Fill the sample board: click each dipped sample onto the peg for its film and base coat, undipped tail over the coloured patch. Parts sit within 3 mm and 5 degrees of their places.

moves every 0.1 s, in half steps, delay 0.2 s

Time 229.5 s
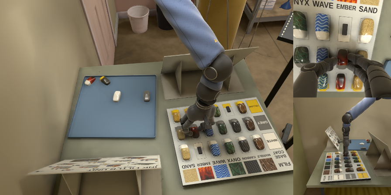C552 R539708367495600500401495487024t500478676i515524678m485524678e495565447

Rt500524489
R503498503
R503508503
R501518502
R501524502
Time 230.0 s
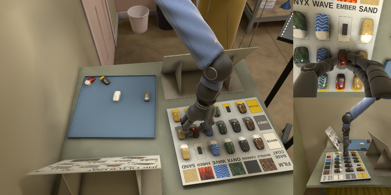C552 R540708367495600500401495487022t500479675i515523678m485523677e495566447

R501528502
R501518502
R501504502
R501496502
R501490502
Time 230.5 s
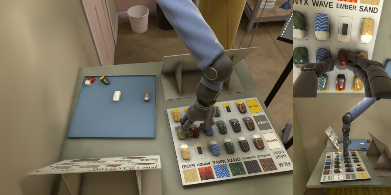C552 R540709367494600499401494487022t500479675i515524677m485524677e495567446

hold
R503490503
hold
hold
R503492503t500513495i500489497m500490497
